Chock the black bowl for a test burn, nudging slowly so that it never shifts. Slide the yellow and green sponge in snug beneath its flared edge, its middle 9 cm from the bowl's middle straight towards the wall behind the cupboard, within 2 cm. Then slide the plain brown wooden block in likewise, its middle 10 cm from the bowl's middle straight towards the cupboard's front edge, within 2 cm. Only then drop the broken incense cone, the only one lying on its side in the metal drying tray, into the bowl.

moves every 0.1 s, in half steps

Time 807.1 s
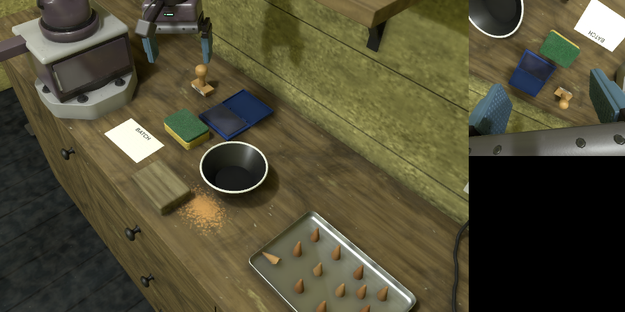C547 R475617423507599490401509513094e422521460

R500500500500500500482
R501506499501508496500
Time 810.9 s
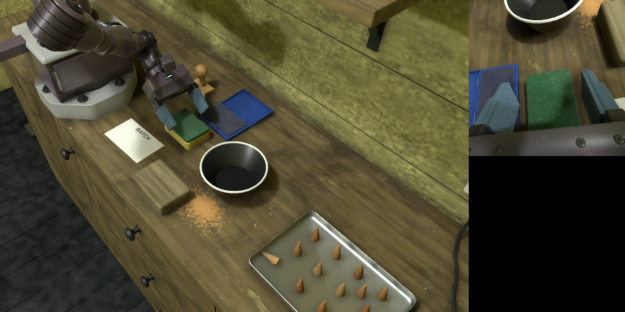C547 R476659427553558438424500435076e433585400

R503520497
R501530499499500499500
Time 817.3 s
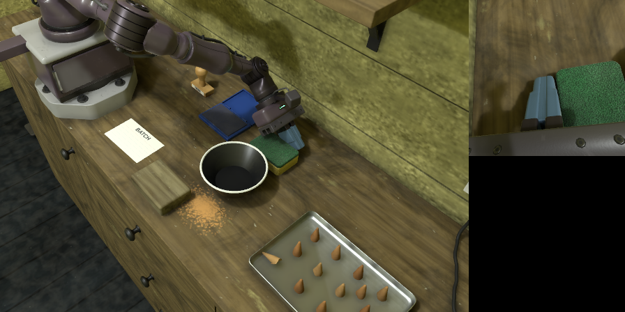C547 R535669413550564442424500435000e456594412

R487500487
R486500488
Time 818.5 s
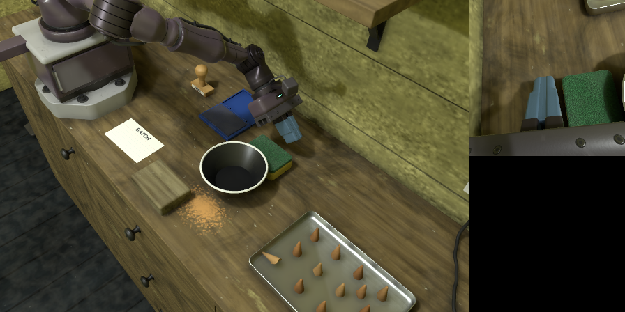C547 R532659411550564442424500435000e452586410

R500496500
hold
hold
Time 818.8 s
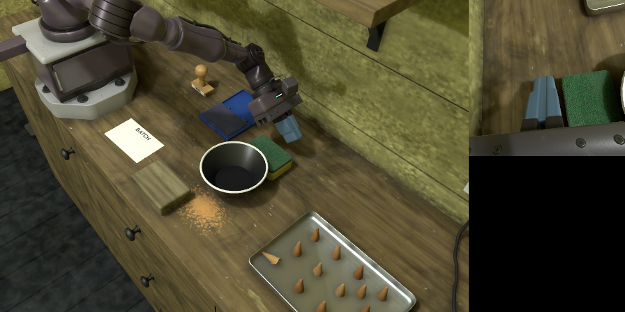C547 R532659411550564442424500435000e452586410

R490494498500500500530
R477486497499500499500
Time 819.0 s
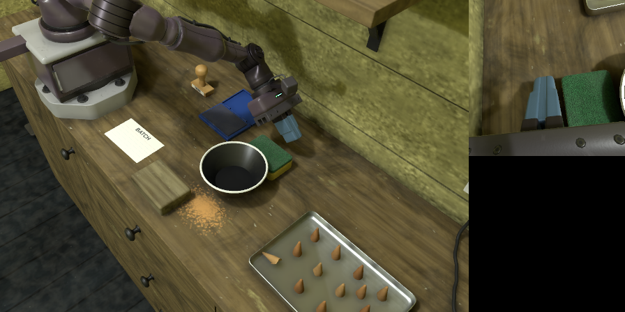C547 R532659411550564442424500435000e452585410

R456476498497500497500
R436470498497500497500
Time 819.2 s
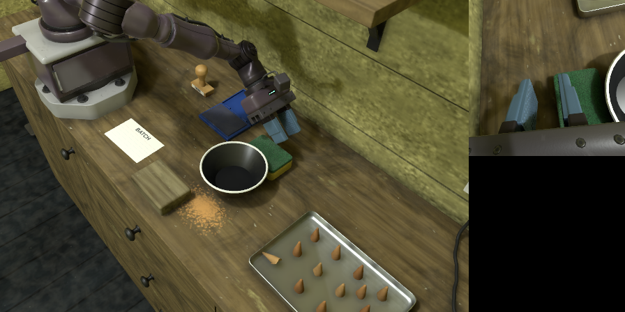C547 R527656410551563442424500435030e448583408

R419468495497500497500
R408470492494502497500
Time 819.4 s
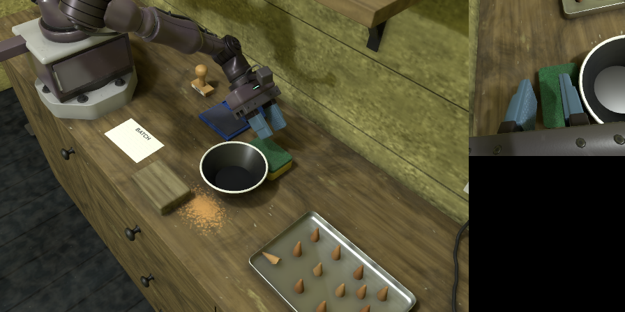C547 R521653410552562441424501434030e442578405

R404480490
R401490490497500497500
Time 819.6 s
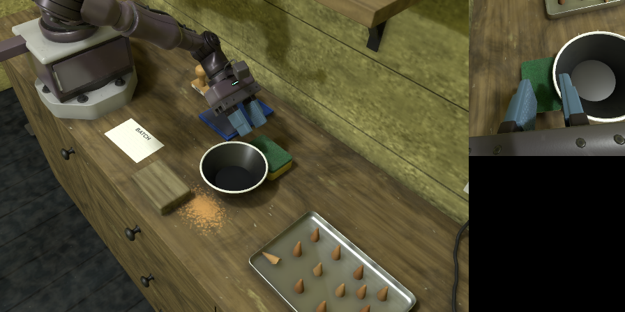C547 R508650409552561440424500435030e435574403

R400496489497500497500
R400504489
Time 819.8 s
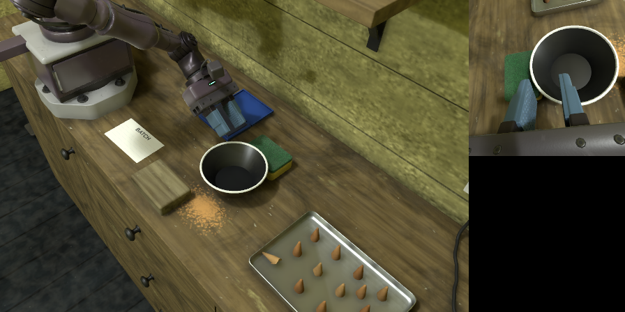C547 R500649408553559439424501435030e427572401

R400512489497502500500
R401516490
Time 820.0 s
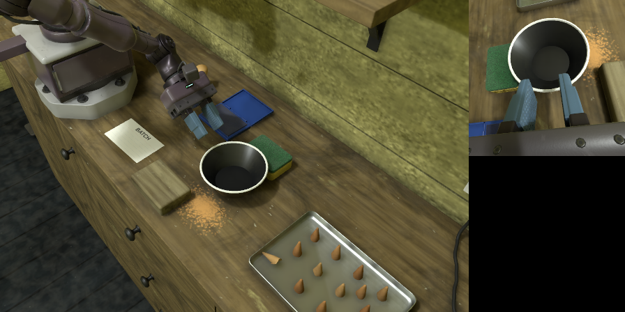C547 R486650407553558438424500435030e419571400

R403524489499500499500
R405532486499500499500
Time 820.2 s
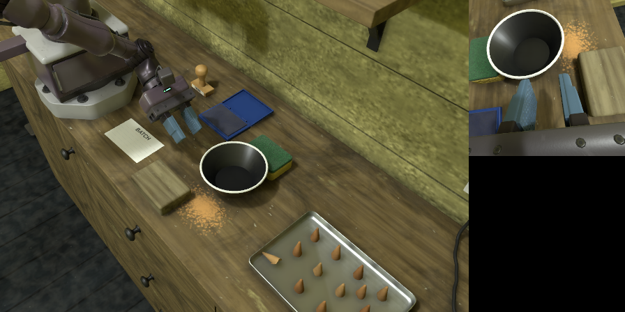C547 R478652406553558438424500435030e411571399

R410540485
R417546483499502501500
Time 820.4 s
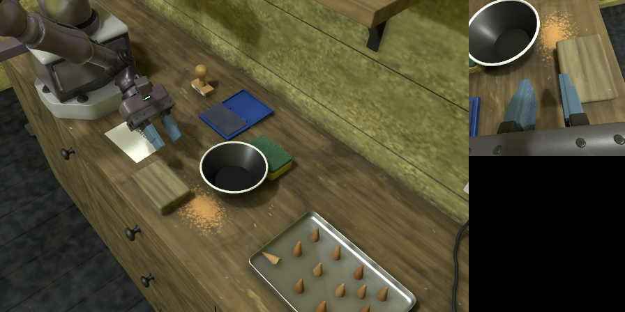C547 R465657404553557438424500435030e402574398

R428546483e452526499
R441544485e477512500
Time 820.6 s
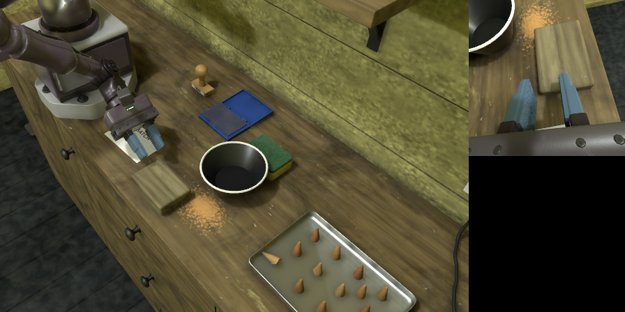C547 R458661402553557437424500436030e397577398

R459534487e493508498
R478522491e494508500
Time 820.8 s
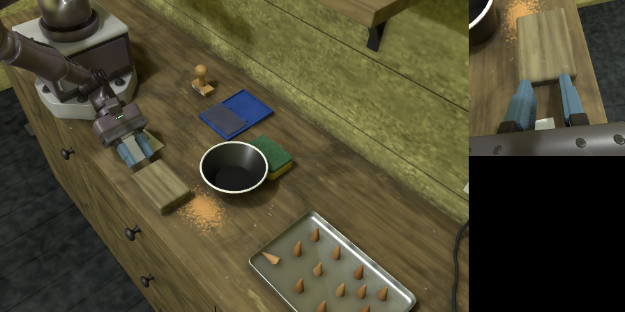C547 R452666400553557437424500435030e396578398

R489510497
hold
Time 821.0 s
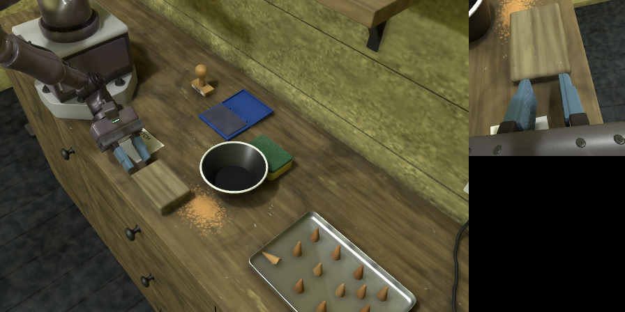C547 R451667400553557437424500435030e395579398

hold
hold
R504500496
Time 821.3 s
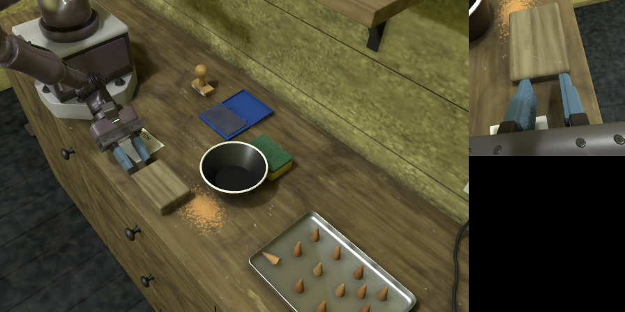C547 R450667400553557437424500436030e395579398

R509500492
R513498487
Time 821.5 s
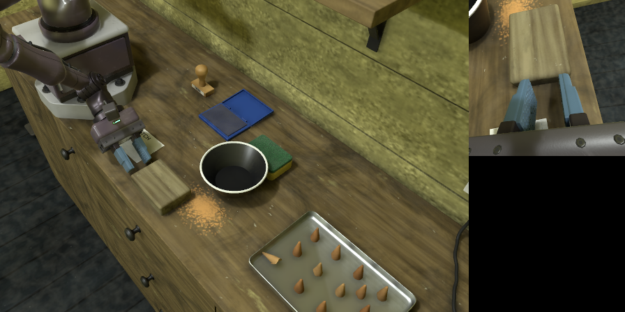C547 R451667399553557437423500436030e395578398

R516498488
R517500489501500499500
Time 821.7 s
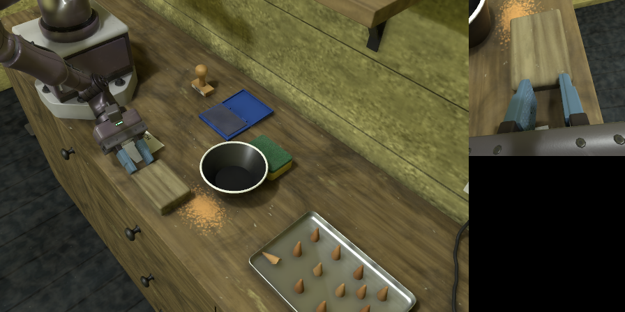C547 R453667398553557437424500436030e396578398

R520500486
R524500485
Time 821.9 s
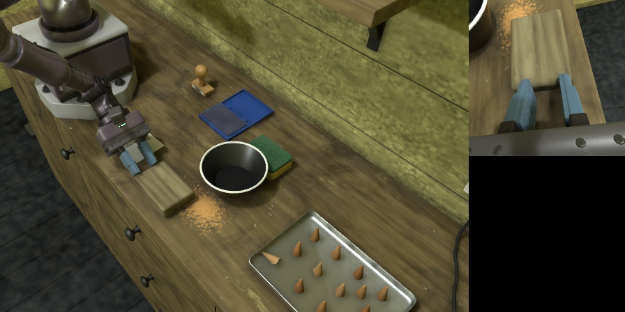C547 R455667396553557437423501436030e397578398

R527500485
R529500483
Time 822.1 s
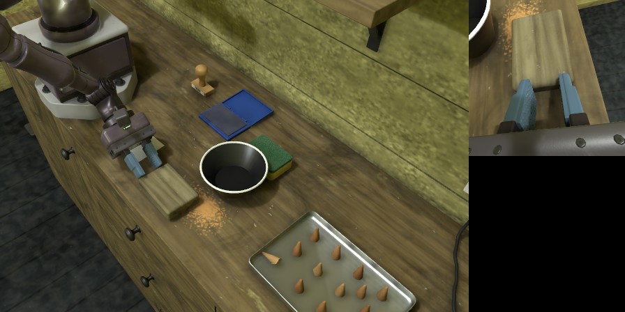C547 R457667395553557437423500436030e399577397

R527502485500498500500
R524502485
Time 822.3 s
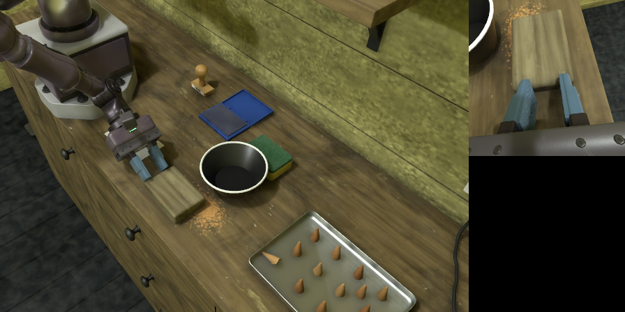C547 R461667393553557438424500435030e401577397

R524500488
R523500486
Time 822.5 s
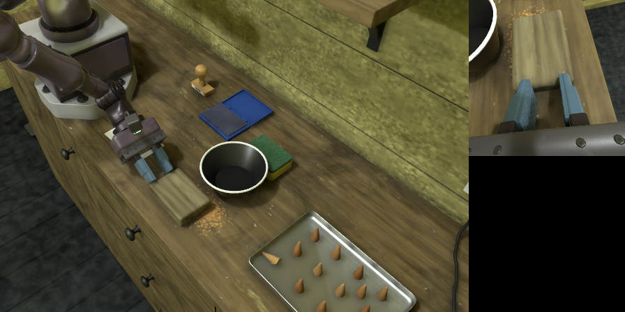C547 R463667392553557438424500435030e403577397

R521500488
R520502489
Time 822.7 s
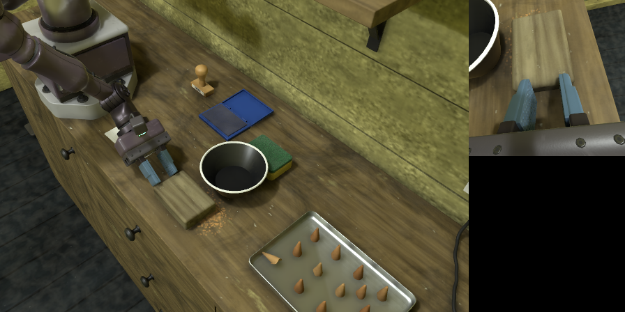C547 R466667390553557438424500435030e404577397

R517502492
R514502492
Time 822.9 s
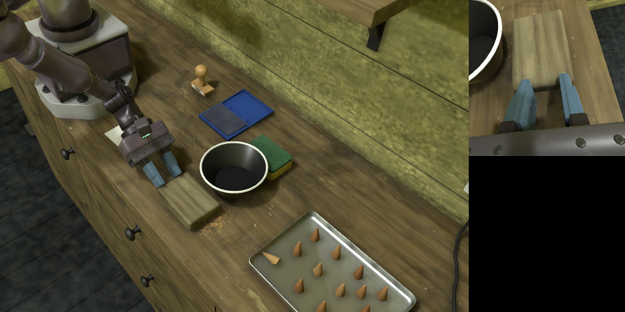C547 R468667389553557438424500435030e405577397

R514502492e516496502
R513502493
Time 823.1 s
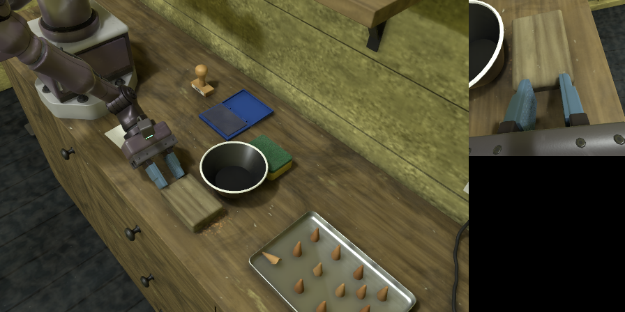C547 R470667388553557438424500435030e407577397

R510498493
R501488501
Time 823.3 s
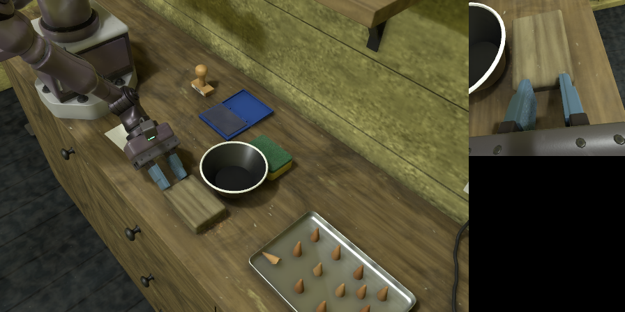C547 R471667387553557438424500435030e408577397

R494474508
R494464506
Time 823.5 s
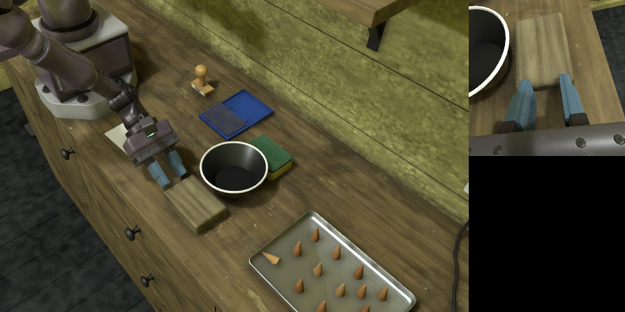C547 R470665388553557438424500435030e407574398

R500464500
R500478497
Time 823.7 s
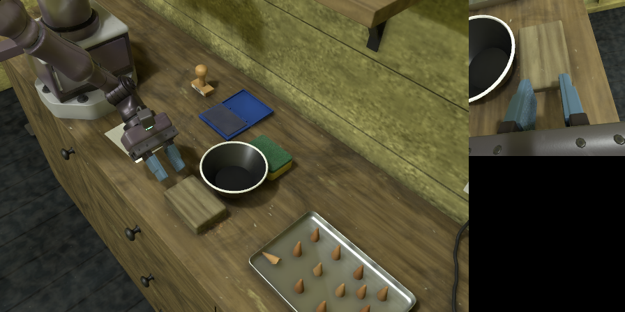C547 R470660388553557438424500435030e407570399

R500492500
hold
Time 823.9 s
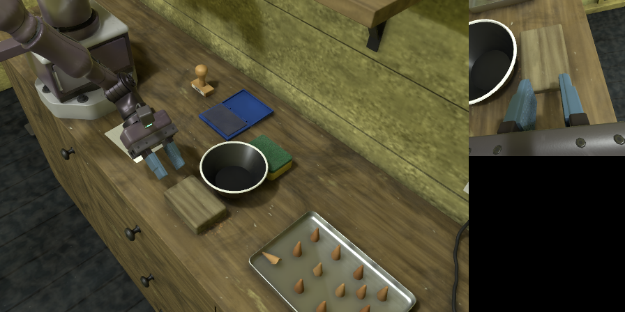C547 R470659388553557438424500435030e406569399

hold
R507492493500498500495
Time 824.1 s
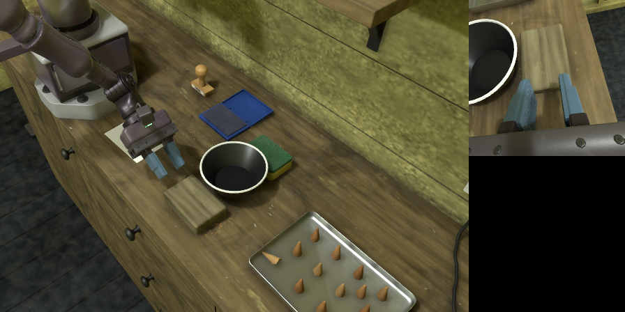C547 R470659388553557438424500435030e406569399

R516482485
R530472471500496500500
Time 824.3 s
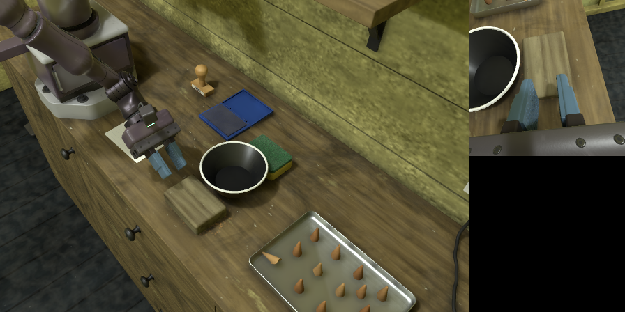C547 R472657387554557438424500435025e407567400

R546466458500494500500
R560470444501492501500
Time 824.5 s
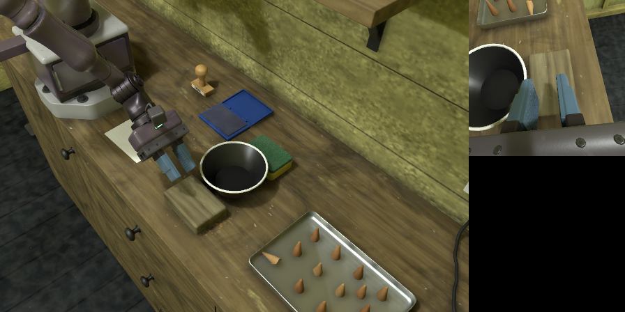C547 R477654382555557440426500433025e408564402

R570480437501492501500
R574492436501492501500
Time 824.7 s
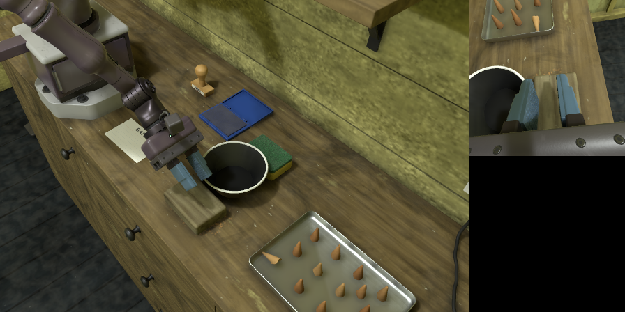C547 R484651375557558442428500431025e412562402

R574504436501492501500
R576514435500492503500e557528495
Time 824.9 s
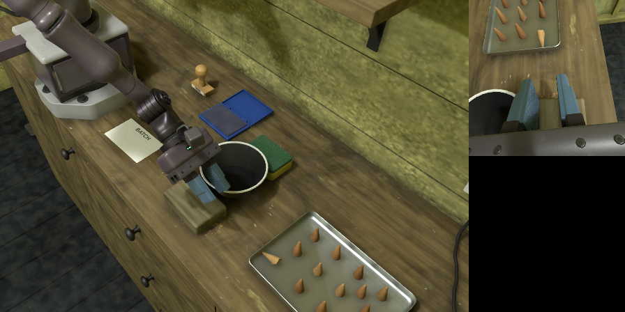C547 R495652366558559444431500428025e417565402

R574518436500492503500e562536498
R573520435501492501500
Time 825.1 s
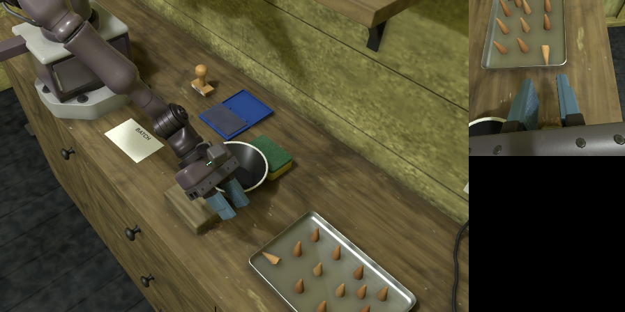C547 R503654359560560446433500426025e424568401

R570522435503494503500
R566522439503494503500
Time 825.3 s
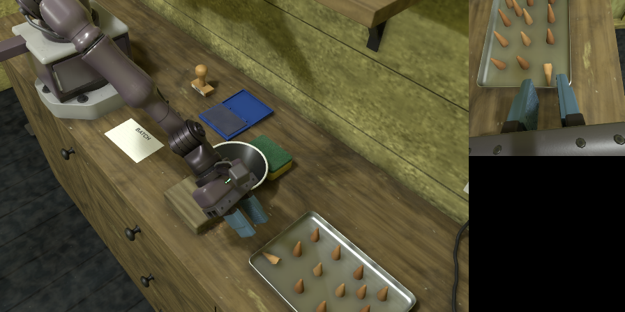C547 R511656352560561449435500424025e431574402

R557522447
R540520464499498501500
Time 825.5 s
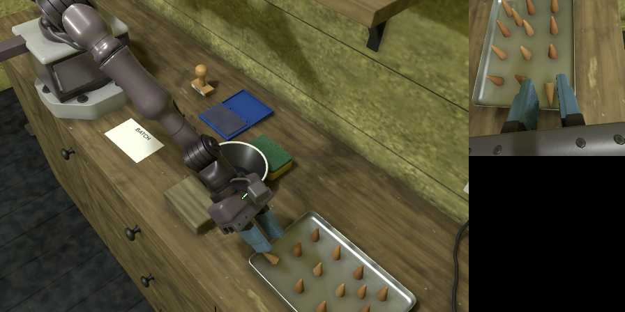C547 R517658347561561450436500423025e437579403

R523518481499498501500
R509512492
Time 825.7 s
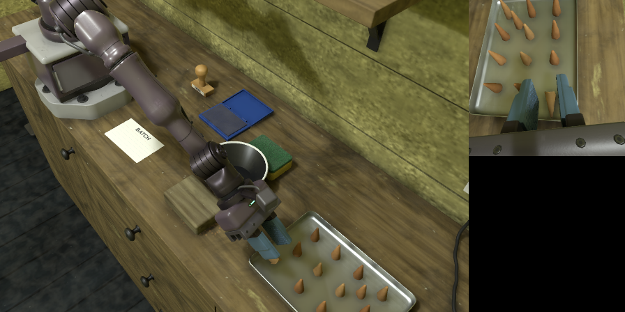C547 R519660345561562450437500423025e441583403

R500506497
hold
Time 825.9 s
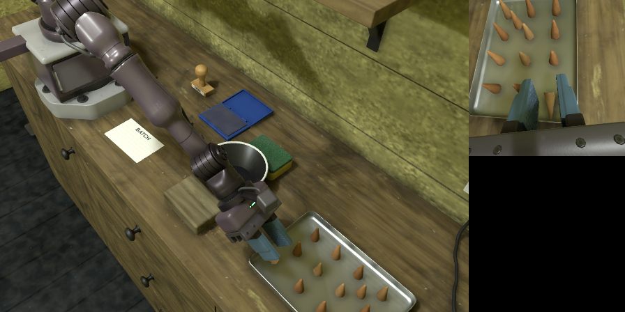C547 R519660345561562450437500423025e441583403

hold
R501506499499504499505
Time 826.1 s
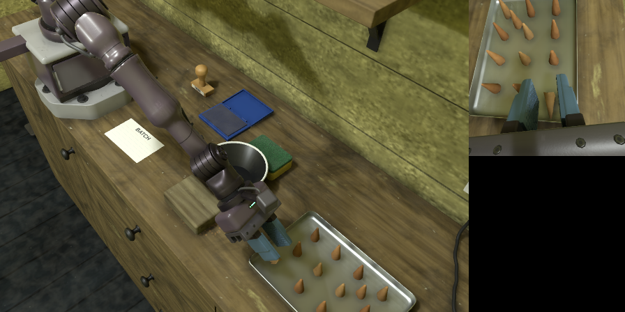C547 R519660345561561450437500423025e441583403

R504514496497508497500
R507520496497510494500
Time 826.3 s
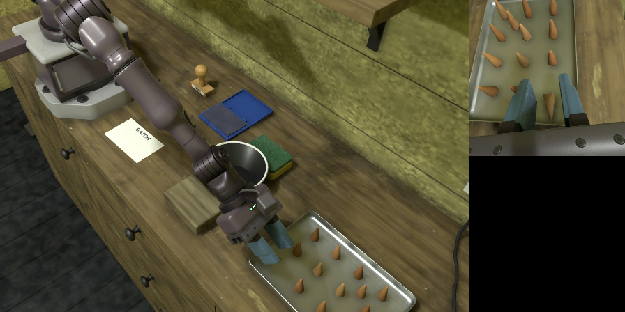C547 R520662344560560447434500425030e442585404

R507524496497512494500
R504522496497510497500
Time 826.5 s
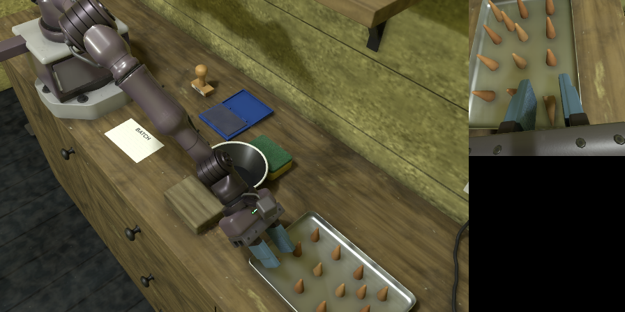C547 R520665344559558444430500428030e443588404

R503520497
R503516497499502499500
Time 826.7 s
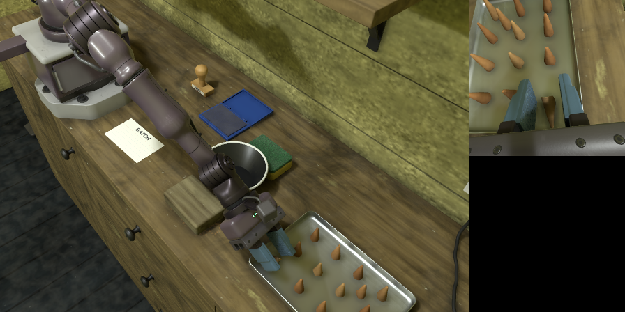C547 R520667344558558443430500429030e444591404

R503514500
hold
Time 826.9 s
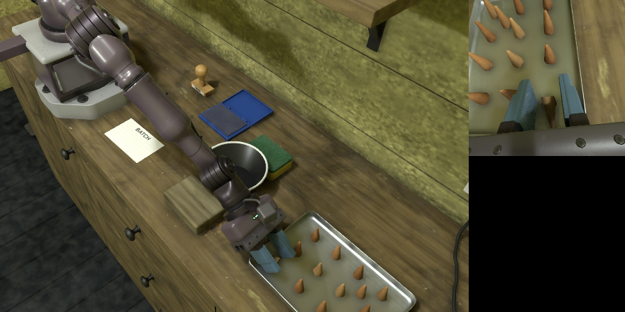C547 R521668344558557442429500429030e444593404

R500502500
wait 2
R500500500500500500481
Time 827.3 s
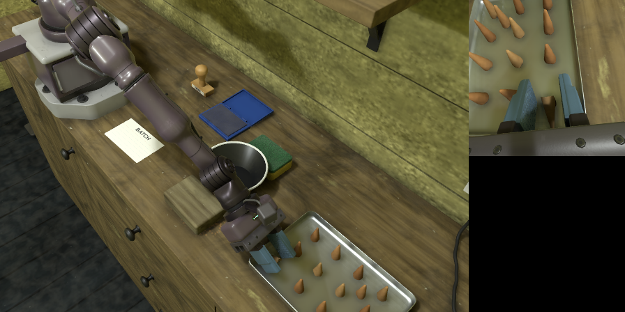C547 R521668344558557442429500429030e444593404

hold
hold
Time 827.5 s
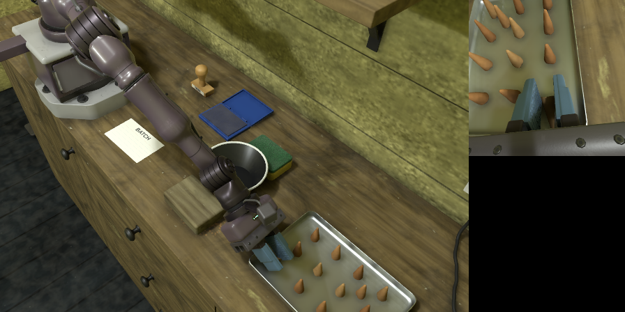C547 R521668344558557442429500429016e444593404

hold
R500494500
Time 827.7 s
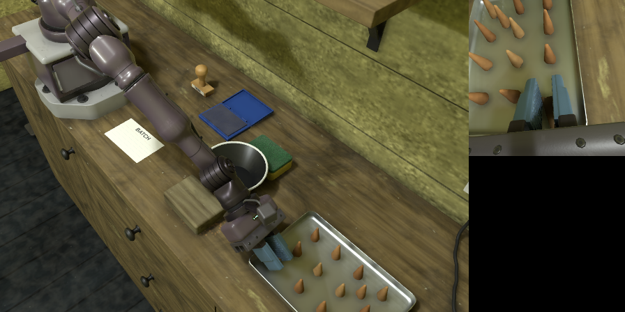C547 R521668344558557442429500429016e444593404

R500484500
R499464501
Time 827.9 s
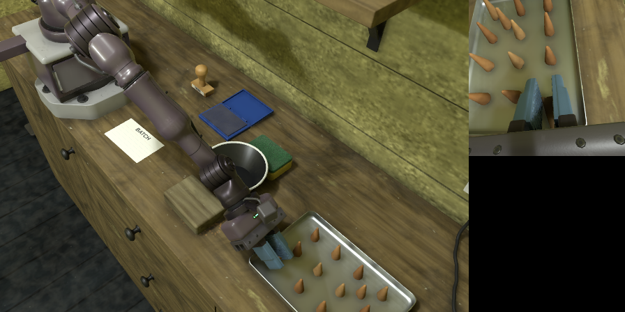C547 R521666344558557442429500429016e444591404

R496442504
R484434521501498501500
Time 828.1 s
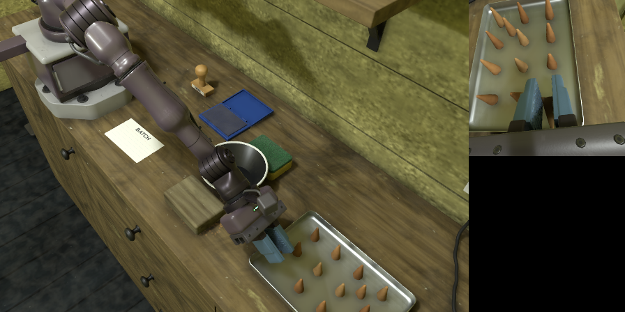C547 R520660344558557442429500429016e443585404

R467442546504494504500e472410505
R455460566506494506500e462416507
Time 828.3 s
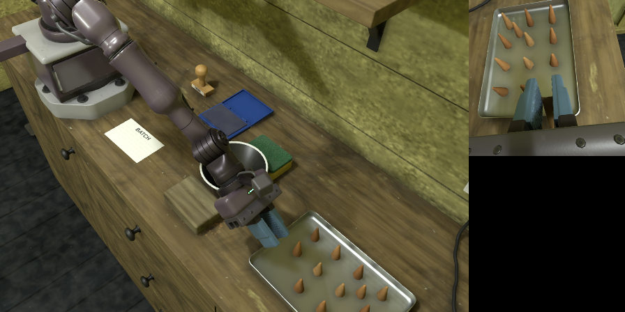C547 R517654349559559444431500428016e440576405

R448482578507494507500e456434504
R455496588507492507500e463448505
